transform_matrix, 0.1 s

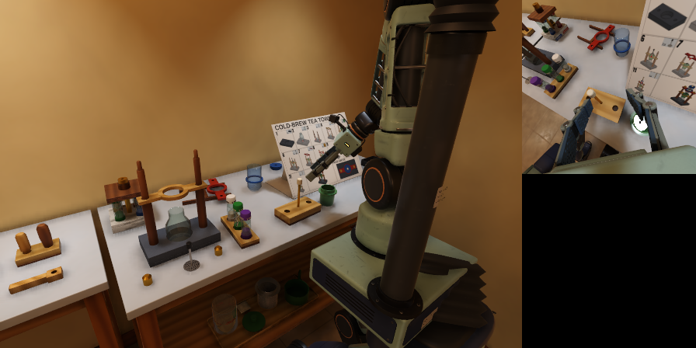R 384 -118 895, 51 39 -77, 60 -80 0, 77. Base. Camera -260 537 1278, 76 -51 -40, -56 -83 -1
matrix: 0.613 0.600 0.513 0.384 0.460 -0.800 0.386 -0.118 0.643 -0.001 -0.766 0.895; gripper: 0.077
base: 0.000 0.000 0.000

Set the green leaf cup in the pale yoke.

matrix: 0.659 0.467 0.590 0.376 0.349 -0.884 0.309 -0.159 0.666 0.002 -0.746 0.879
